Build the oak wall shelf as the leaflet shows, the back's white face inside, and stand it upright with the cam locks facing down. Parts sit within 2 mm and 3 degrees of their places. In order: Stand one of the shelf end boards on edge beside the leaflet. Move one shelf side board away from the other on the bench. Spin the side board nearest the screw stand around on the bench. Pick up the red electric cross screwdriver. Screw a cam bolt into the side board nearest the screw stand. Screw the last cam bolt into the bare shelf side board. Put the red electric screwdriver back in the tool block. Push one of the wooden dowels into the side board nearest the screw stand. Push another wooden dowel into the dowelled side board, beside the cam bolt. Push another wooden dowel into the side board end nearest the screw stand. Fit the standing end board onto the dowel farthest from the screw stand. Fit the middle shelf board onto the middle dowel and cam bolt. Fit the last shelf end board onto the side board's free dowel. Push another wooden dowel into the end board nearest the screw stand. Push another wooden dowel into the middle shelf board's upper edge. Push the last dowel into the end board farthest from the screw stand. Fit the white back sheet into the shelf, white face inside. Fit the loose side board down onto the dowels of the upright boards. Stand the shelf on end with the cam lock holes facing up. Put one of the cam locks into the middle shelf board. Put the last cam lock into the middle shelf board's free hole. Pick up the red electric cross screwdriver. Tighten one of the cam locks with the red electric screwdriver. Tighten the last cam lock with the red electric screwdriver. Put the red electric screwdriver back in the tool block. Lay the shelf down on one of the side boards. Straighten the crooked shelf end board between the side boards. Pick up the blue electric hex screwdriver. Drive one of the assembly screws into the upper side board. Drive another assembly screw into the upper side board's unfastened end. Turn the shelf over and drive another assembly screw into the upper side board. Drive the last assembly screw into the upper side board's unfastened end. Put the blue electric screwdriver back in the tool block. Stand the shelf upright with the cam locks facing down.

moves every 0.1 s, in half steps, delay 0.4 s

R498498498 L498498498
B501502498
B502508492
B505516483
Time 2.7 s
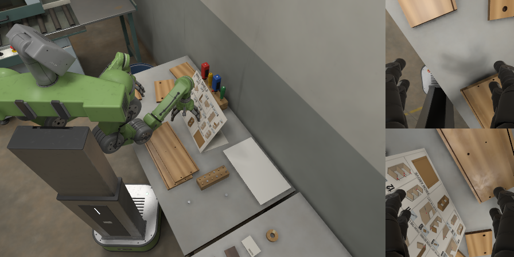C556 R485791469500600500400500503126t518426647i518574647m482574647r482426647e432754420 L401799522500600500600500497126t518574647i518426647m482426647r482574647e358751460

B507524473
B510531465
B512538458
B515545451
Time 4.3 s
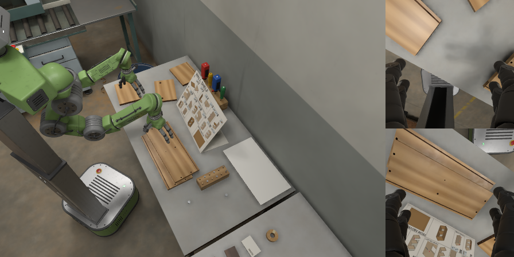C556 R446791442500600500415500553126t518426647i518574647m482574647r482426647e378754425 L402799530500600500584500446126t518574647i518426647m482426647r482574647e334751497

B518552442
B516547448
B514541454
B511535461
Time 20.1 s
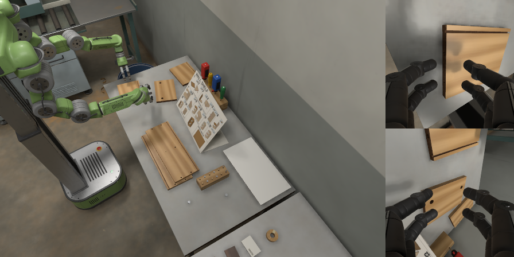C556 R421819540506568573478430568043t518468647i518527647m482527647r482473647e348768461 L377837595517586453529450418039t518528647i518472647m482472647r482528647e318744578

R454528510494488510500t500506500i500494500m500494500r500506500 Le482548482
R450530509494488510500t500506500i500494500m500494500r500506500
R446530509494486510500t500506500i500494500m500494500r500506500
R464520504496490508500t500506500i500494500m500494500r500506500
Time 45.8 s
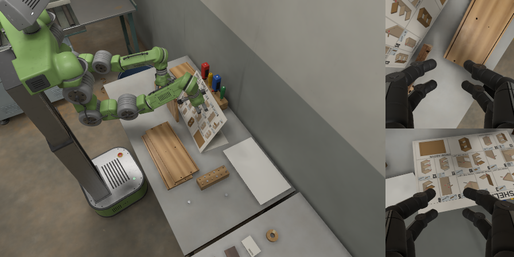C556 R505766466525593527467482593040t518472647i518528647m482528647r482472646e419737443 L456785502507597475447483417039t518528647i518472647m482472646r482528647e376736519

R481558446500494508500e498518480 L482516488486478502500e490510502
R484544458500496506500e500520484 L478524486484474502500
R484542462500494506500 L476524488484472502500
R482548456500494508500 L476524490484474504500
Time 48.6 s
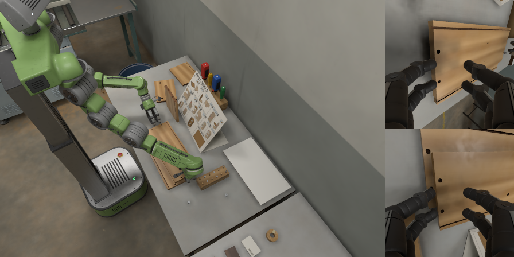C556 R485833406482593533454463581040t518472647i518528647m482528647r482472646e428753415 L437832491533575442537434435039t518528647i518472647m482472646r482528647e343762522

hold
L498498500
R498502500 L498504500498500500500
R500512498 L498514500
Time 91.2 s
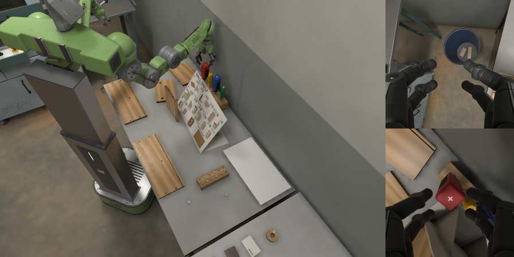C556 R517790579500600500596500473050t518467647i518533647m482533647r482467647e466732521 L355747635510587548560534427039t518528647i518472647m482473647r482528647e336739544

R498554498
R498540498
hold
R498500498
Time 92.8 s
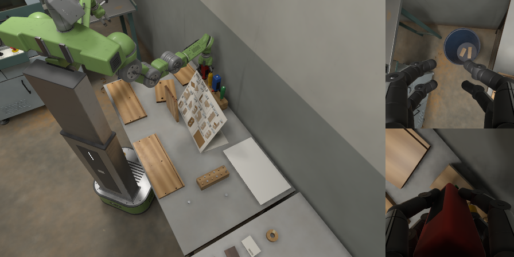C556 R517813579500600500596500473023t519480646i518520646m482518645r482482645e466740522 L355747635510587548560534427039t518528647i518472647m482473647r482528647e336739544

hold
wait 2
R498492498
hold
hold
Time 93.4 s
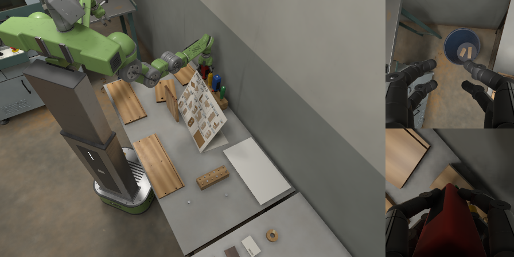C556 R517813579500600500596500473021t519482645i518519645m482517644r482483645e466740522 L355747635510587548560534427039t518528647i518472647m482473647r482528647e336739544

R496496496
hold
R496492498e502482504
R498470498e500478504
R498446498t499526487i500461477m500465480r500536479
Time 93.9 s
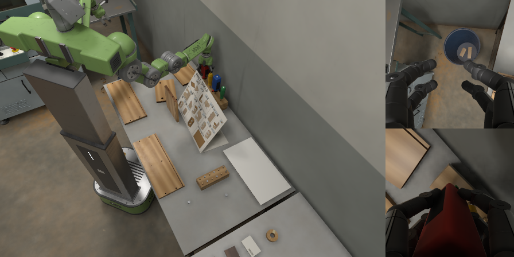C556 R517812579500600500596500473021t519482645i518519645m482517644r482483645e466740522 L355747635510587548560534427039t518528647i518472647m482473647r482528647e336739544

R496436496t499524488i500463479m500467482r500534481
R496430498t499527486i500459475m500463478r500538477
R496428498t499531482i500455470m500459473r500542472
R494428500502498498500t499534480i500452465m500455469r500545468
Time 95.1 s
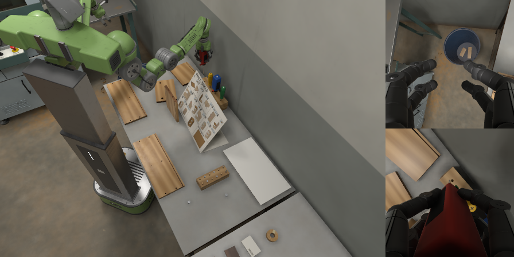C556 R513781581505600508598497481021t519482645i518519645m482517644r482483645e461731518 L355747635510587548560534427039t518528647i518472647m482473647r482528647e336738544

R472434504512482492500
R478450504508486492500
R480452504508484492500
R478450504508484492500
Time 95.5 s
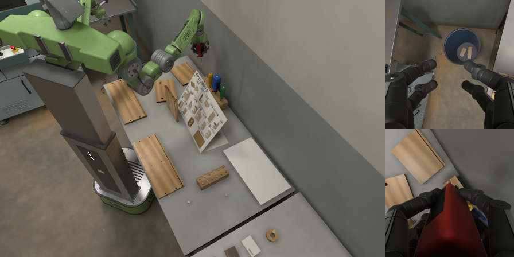C556 R507766583510598519599491493021t519482645i518519645m482517644r482483645e456731514 L355747635510587548560534427039t518528647i518472647m482473647r482528647e336738544

R484464500506490496500
hold
hold
hold
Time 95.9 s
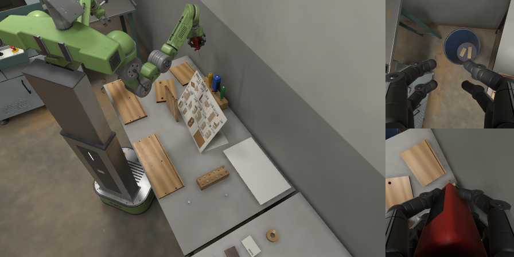C556 R503754584514595528599484505021t519482645i518519645m482517644r482483645e453730513 L355747635510587548560534427039t518528647i518472647m482473647r482528647e336738544

hold
hold
R498498498
hold
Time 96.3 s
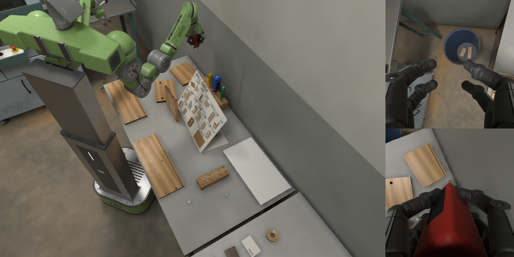C556 R501752585514594530598483507021t519482645i518519645m482517644r482483645e452730512 L355747635510587548560534427039t518528647i518472647m482473647r482528647e336738544

R498498496
Ri501452465m501455469r501545468
hold
Ri501452465m501455469r501545468
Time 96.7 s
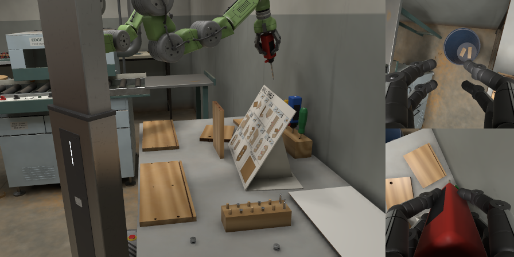C518 R583539635523595523595483473021t519482645i518519645m482517644r482483645e511516583 L463534733526587542531534411039t518528647i518472647m482473647r482528647e413525653

R497496499i501452465m501455469r501545468 B499499497
Ri501452465m501455469r501545468 B495497489
Ri501452465m501455469r501545468 B489493477
Ri501452465m501455469r501545468 B484489465
Ri501452465m501455469r501545468 B479486453
Ri501452465m501455469r501545468 B474483443
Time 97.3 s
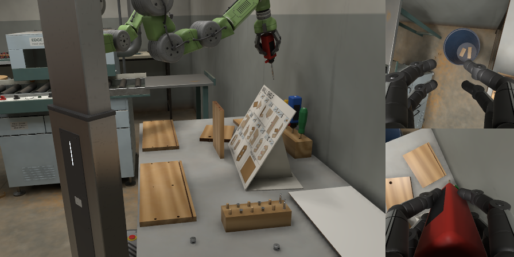C518 R584539633523595523595483472021t519482645i518519645m482517645r482483645e511516583 L464534732526587542530534411039t518528647i518472647m482473647r482528647e414525653

Ri501452465m501455469r501545468 B470481436
Rt498533480i501452465m501455469r501545468 B467480430
Ri501452465m502455469r501545468 B465479425
Ri501452465m502455469r502545468 B464479423
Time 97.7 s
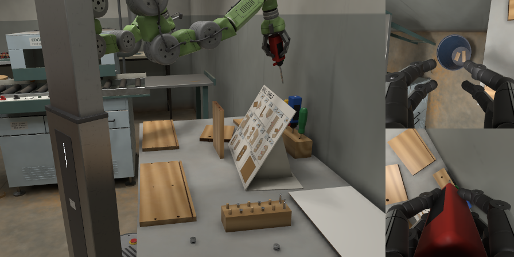C518 R588539605526595519591483462021t519482645i518519645m482517645r482483645e510516566 L480534717531587538520533408039t518528647i518472647m482473647r482528647e420525645

Ri501451464m502455469r502545468 B464478423
Ri501451464m502455469r502545468 B464479424
Ri501451464m502455469r502545468 B466480427
Ri502451464m502455469r502545468 B469481434
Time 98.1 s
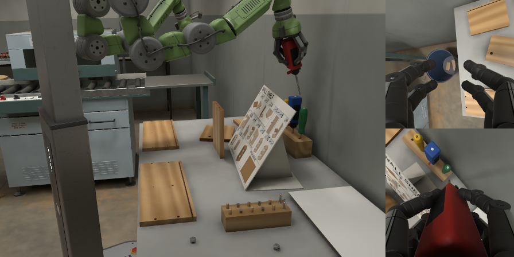C518 R587539551529595514581483443021t519482644i518519645m482517645r482483645e503516531 L506534683538587531500534406039t518528647i518472647m482473647r482528647e431525627

Ri502451464m502455469r502545468 B473483441
Ri502451464m502455469r502545468 B477486450
R498496507498500501500i502451464m502455469r502545468 B482489461
Ri502451464m502455469r502545468 B488491473
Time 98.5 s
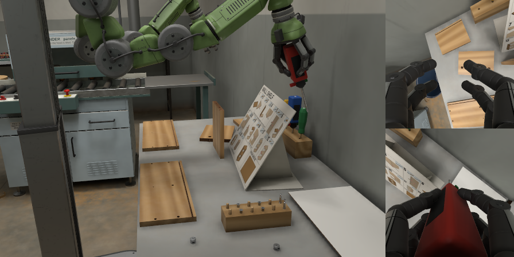C518 R573539496532595507566484427021t519482644i518519645m482517645r482483645e487516495 L524533643544587522479534408039t518528647i518472647m482473647r482528647e439525606

Ri502451464m502455469r502545468 B494495485
Ri502451464m502455469r502545468
Ri502451464m502455469r502545468
Ri502451464m502455469r502545468
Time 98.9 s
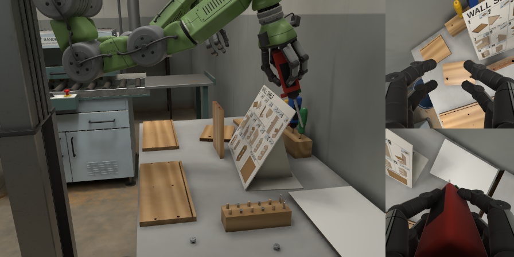C518 R559539465532595503555483418021t519482644i518519645m482517645r482483645e473516474 L530533617547587516466534412039t518528647i518472647m482473647r482528647e441525590

Ri502451464m502455469r502545468
Ri502451464m502455469r502545468
Ri502451464m502455469r502545468
Ri502451464m502455469r502545468
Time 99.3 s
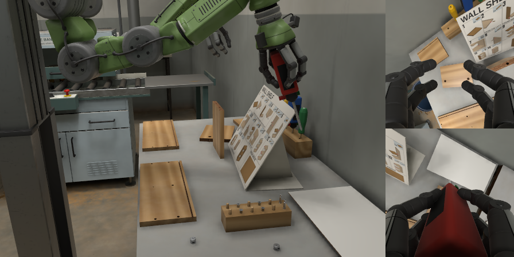C518 R558539462532595502554483417021t519482644i518519645m482517645r482483645e470516470 L532534615547587515465534413039t518528647i518472647m482473647r482528647e442525587

Ri502451464m502455469r502545468
Ri502451464m502455469r502545468
Ri502451464m502455469r502545468
R494486507499496498500i502451464m502455469r502545468
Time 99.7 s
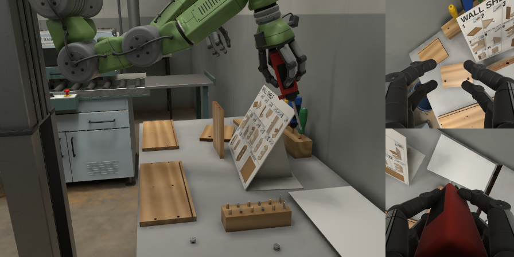C518 R557539462532595502554483417021t519482644i518519645m482517645r482483645e470516470 L531534614547587515465534413039t518528647i518472647m482473647r482528647e441525587

R490464512495488493500i502451464m502455469r502545468
R487454518493480492500i502451464m502455469r502545468
R486466518493476494500i502451464m502455469r502545468
R485488512493476498500i502451464m502455469r502545468
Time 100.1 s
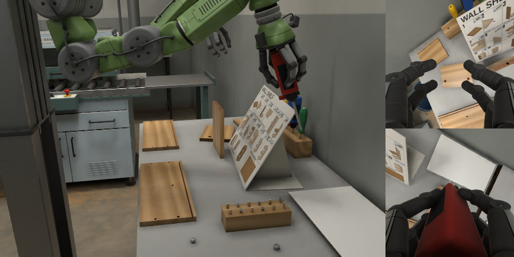C518 R558539462532595502554483418021t519482644i518519645m482517645r482483645e470516470 L531534615547587515465534413039t518528647i518472647m482473647r482528647e442525587

R487512505493480505500i502451464m502455469r502545468
R490540495492484512500i502451464m502455469r502545468
R489572483493488520500i502451464m502455469r502545468
R489590476496490523500i502451464m502455469r502545468
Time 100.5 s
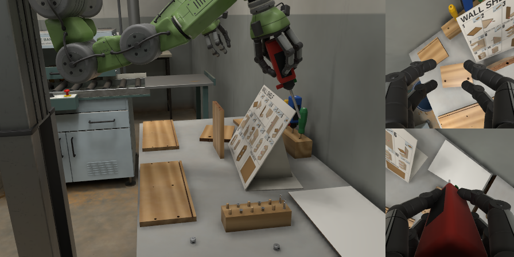C518 R556532465536593502565477427021t519482644i518519645m482517645r482483645e468515472 L531534615547587515465534413039t518528647i518472647m482473647r482528647e441525587

R489594472498494524500i502451464m502455469r502545468
R489588472498496522500i502451464m502455469r502545468
R492574478499498520500i502451464m502455469r502545468
R496562482497500516500i502451464m502455469r502545468
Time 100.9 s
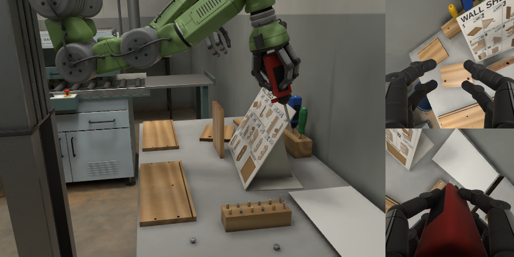C518 R553544463526597501575481436021t519482644i518519645m482517645r482483645e468517472 L531534615547587515465534413039t518528647i518472647m482473647r482528647e442525587

R497550486498500511500i502451463m502455469r502545468
R501548491500498511500i502451463m502455469r502545468
R507554495500498511500i502451463m502455469r502545468
R509548496499498509500i502451463m502455469r502545468
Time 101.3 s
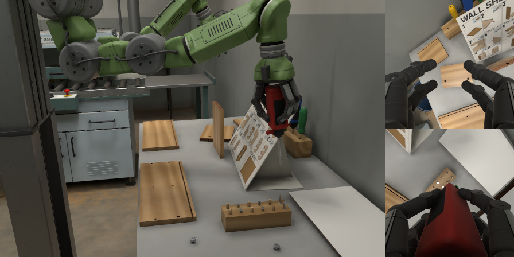C518 R552562457510600501578493438021t519482644i518519645m482517645r482483645e472521469 L531534614547587515465534413039t518528647i518472647m482473647r482528647e441525587

R504522500i502451463m502455469r502545468
R501502502500500500500i502451463m502455469r502545468
Ri502451463m502455469r502545468
R494494500i502451463m502455469r502545468
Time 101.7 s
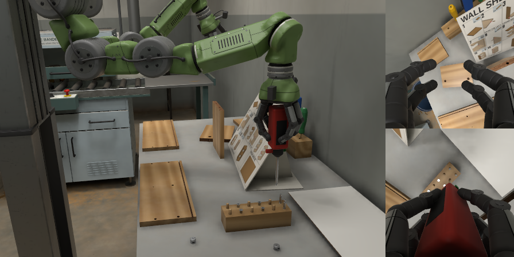C518 R553575456501600500579500439021t519482644i518519645m482517645r482483645e476523468 L531534615547587515465534413039t518528647i518472647m482473647r482528647e441525587

R498496505i502451463m502455469r502545468
R505504513i502451463m502455469r502545468
R509510518497500499500i502451463m502455469r502545468
R512510521i502451463m502455469r502545468
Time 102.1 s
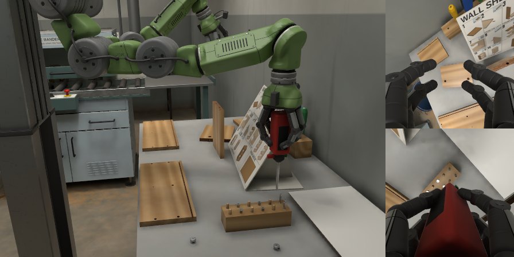C518 R554577455500600500580501440021t519482644i518519645m482517645r482483645e478523468 L531534614547587515465534413039t518528647i518472647m482473647r482528647e441525587

R512510521i502451463m502455469r502545468
R510510520497500499500i502451463m502455469r502545468
R506506517i502451463m502455469r502545468
Ri502451463m502455469r502545468
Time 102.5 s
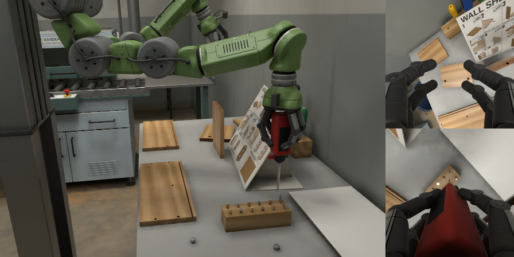C518 R555579458500600499580500440021t519482644i518519645m482517645r482483645e479523469 L531534614547587515465534413039t518528647i518472647m482473647r482528647e441525587

Ri502451463m502455469r502545468
Ri502451463m502455469r502545468
Ri502451463m502455469r502545468
R498498501i502451463m502455469r502545468
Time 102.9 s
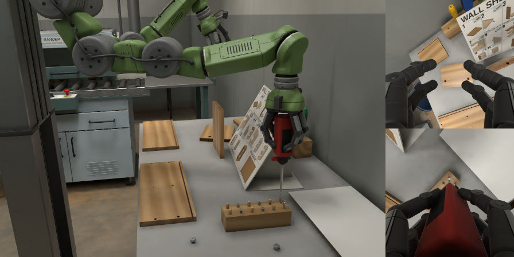C518 R558581462500600498580499440021t519482644i518519645m482517645r482483645e481523471 L531534615547587515465534413039t518528647i518472647m482473647r482528647e441525587

R498502501i502451463m502455469r502545468
R498504501501500502500i502451463m502455469r502545468
R498504501i502451463m502455469r502545468
R498504501i502451463m502455469r502545468
R496506501i502451463m502455469r502545468
Ri502451463m502455469r502545468
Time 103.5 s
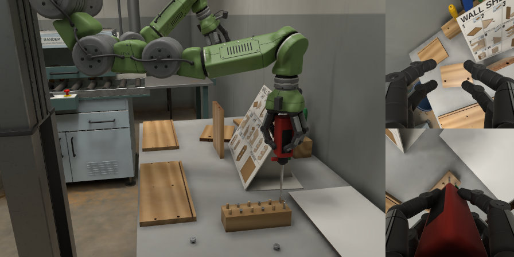C518 R558582462500600498580499440021t519482644i518519645m482517645r482483645e481524471 L531534615547587515465534413039t518528647i518472647m482473647r482528647e441525587

R496502500i502451464m502455470r502545469
Ri502451463m502455469r502545469
Ri502451463m502455469r502545469
Ri502451463m502455469r502545469
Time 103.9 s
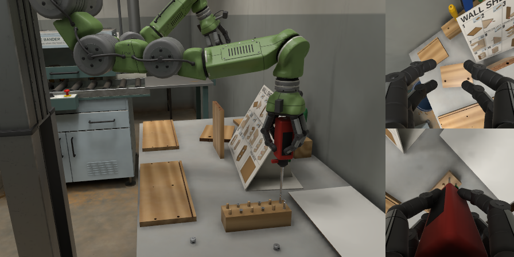C518 R558583462499600498580499439021t519482644i518519645m482517645r482483645e481524471 L531534615547587515465534413039t518528647i518472647m482473647r482528647e441525587

Ri502451463m502455469r502545469
Ri502451463m503455469r503545469
Ri502451463m503455469r503545469
Ri502451463m503455469r503545469
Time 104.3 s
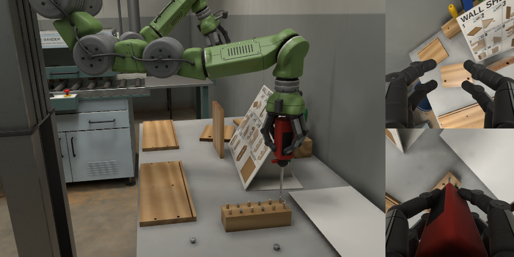C518 R558583462500600498580499440021t519482644i518519645m482517645r482483645e481524471 L531534615547587515465534413039t518528647i518472647m482473647r482528647e441525587

R496492501i502451463m503455469r503545469
R496472501i502451463m503455469r503545469e504502500 Le503498501
R501452502i502451463m503455469r503545469
R505446509497498499500i502451463m503455469r503545469
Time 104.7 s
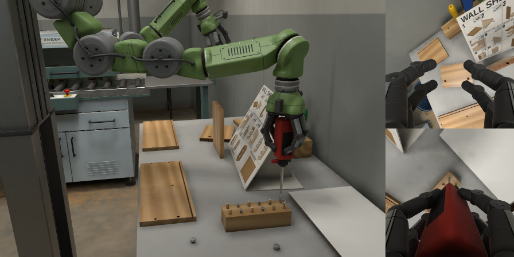C518 R558583462500600498580499440021t519482644i518519645m482517645r482483645e481524471 L531534615547587515465534413039t518528647i518472647m482473647r482528647e442525587

R515446522489494500500i502451463m503455469r503545469
R531450542479490501500i502451463m503455469r503545469
R542452559474486504500i502451463m503455469r503545469
R539456575472482504500i502451463m503455469r503545469
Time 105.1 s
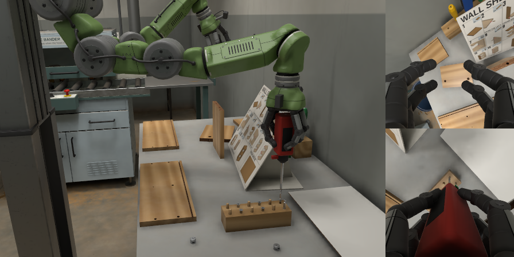C518 R558579462499600498580500440021t519482644i518519645m482517645r482483645e482524471 L531534614547587515465534413039t518528647i518472647m482473647r482528647e441525587

R526464580472480504500i502451463m503455469r503545469
R507476574476480505500i502451463m503455469r503545469
R487486563484482504500i502451463m503455469r503545469
R475494548491486504500i502451463m503455469r503545469
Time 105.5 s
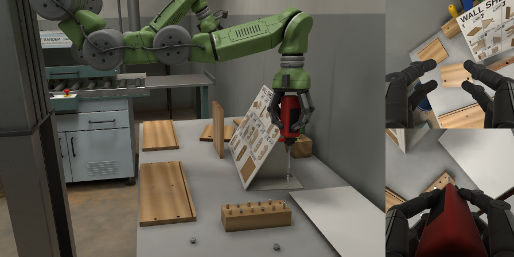C518 R565569469499599485584493446021t519482644i518519645m482517645r482483645e488515478 L531534614547587515465534413039t518528647i518472647m482473647r482528647e441524587

R459502543493486505500i502451463m503455469r503545469
R437510549496480506500i503451463m503455469r503545469
R429516548497480508500i503451463m503455469r503545469e448548522 Le504498500
R435514537498484507500i503451463m503455469r503545469
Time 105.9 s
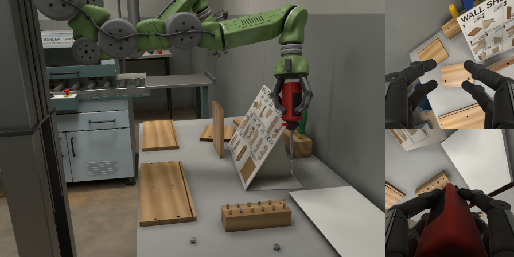C518 R568564485498595468591488460021t519482644i518519645m482517645r482483645e492509491 L531534615547587514465534413039t518528647i518472647m482473647r482528647e441524587

R444510528500488506500i503451463m503455469r503545469
R441508525500488506500i503451463m503455469r503545469
R431510526500486506500i503451463m503455469r503545469
R414512528501484508500i503451463m503455469r503545469e434508501 Le503502501
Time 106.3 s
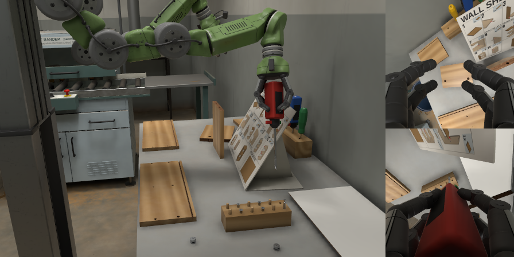C518 R557566495499593464596490473021t519482644i518519645m482517645r482483645e483516496 L531534615547587515465534413039t518528647i518472647m482473647r482528647e441524587

R412510527503486507500i503451463m503455469r503545469
R428506519502490506500i503451463m503455469r503545469
R438506513502492506500i503451463m503455469r503545469
R435506510504490505500i503451463m503455469r503545469
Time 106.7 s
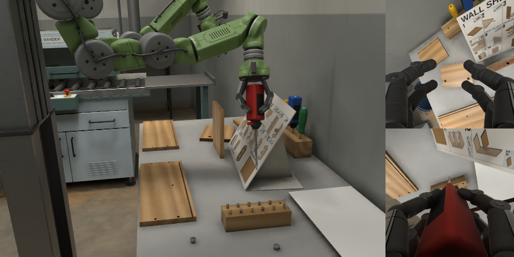C518 R544569501499593464598494483021t519482644i518519645m482517645r482483645e472522498 L531534615547587514465534413039t518528647i518472647m482473647r482528647e441524587

R430508507506490504500i503451463m503455469r503545469
R431508505506492504500i503451463m503455469r503545469
R434506501506492504500i503451463m503455469r503545469e453514484
R437506498506492504500i503451463m503455469r503545469e454522481
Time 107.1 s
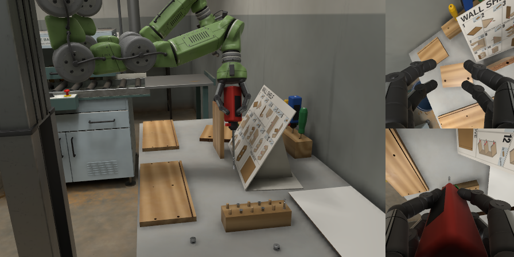C518 R528570506500594465600498492021t519482644i518519645m482517645r482483645e459524496 L531534615547587514465534413039t518528647i518472647m482473647r482528647e441524587

R431510494508492505500i503451463m503455469r503545469
R415514489512492504500i503451463m503455469r503545469
R408516488514492503500i503451463m503455469r503545469
R418514486514494503500i503451463m503455469r503545469
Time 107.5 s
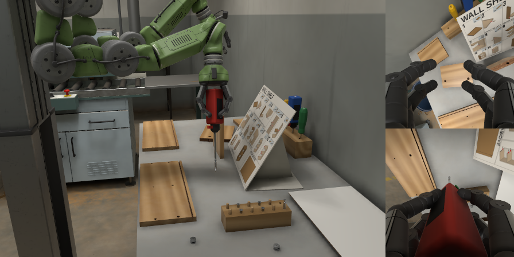C518 R514572507500595468600500499021t519482644i518519645m482517645r482483645e446527492 L531534615547587514465534413039t518528647i518472647m482473647r482528647e442525587

R433512487511496502500i503451462m503455469r503545469
R439514487511496502500i503451462m503455469r503545469
R432518483513496501500i503451462m503455469r503545469
R414522477518496502500i503451462m503455469r503545469
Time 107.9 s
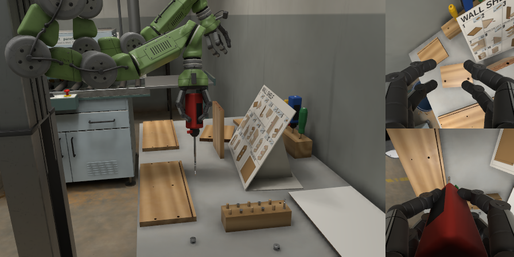C518 R497576506500597476600501506021t519482644i518519645m482517645r482483645e431533485 L531534615547587514465533413039t518528647i518472647m482473647r482528647e442525587

R406524471520494501500i503451462m503455469r503545469
R412522471518496502500i503451462m503455469r503545469
R436516477513498501500i503451462m503455469r503545469
R468508489i503451462m503455469r503545469
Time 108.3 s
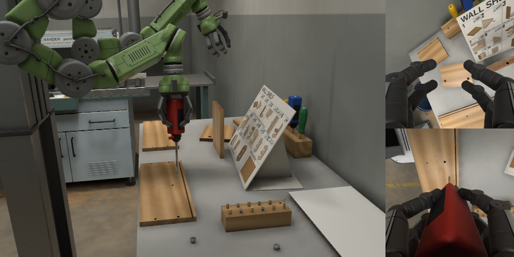C518 R483579503501599485599501510021t519482644i518519645m482517645r482483645e417537478 L531534615547587514465533413039t518528647i518472647m482473647r482528647e442525587

Ri503451462m503455469r503545469
Ri503451462m503455469r503545469
Ri503451462m503455469r503545469
Ri503451462m503455469r503544469e503516501
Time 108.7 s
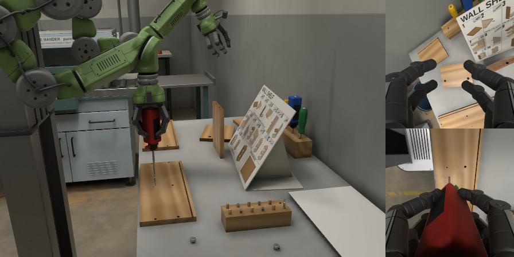C518 R466583498501600498599499513021t519482644i518519645m482517645r482483645e397541469 L531534615547587514465534413039t518528647i518472647m482473647r482528647e442525587

Ri503451462m503455469r503544469
Ri503451462m503455469r503544469
R498498501i503451462m503455469r503545469
R497502508i503451462m503455469r503544469
